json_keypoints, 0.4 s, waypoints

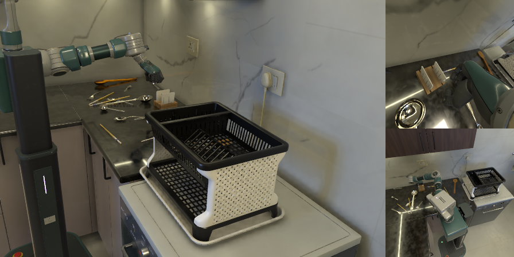R 182 -739 146, 9 -13 -99, -87 -49 -1, 14, tips 17 26 106, 18 67 107, 6 43 74, -10 40 66, -21 39 59. Base. Camera -1504 310 761, 71 -57 -41, -61 -79 4
{"arm": {"points": [170.9, -722.6, 264.6, 196.3, -730.2, 146.3, 166.8, -746.8, 145.9], "thumb": [17.3, 26.2, 105.9], "index": [17.5, 66.9, 106.7], "middle": [6.3, 43.1, 73.8], "ring": [-10.2, 40.1, 65.6], "little": [-21.2, 39.3, 59.3]}, "base": [0.0, 0.0, 0.000]}

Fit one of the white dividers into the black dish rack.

{"arm": {"points": [149.9, -772.6, 248.5, 170.0, -795.8, 131.1, 133.5, -797.3, 130.8], "thumb": [16.9, 24.8, 106.3], "index": [17.1, 69.4, 107.4], "middle": [6.2, 43.1, 74.6], "ring": [-10.3, 40.1, 66.5], "little": [-21.3, 38.8, 59.8]}, "base": [-0.1, 0.1, 0.000]}
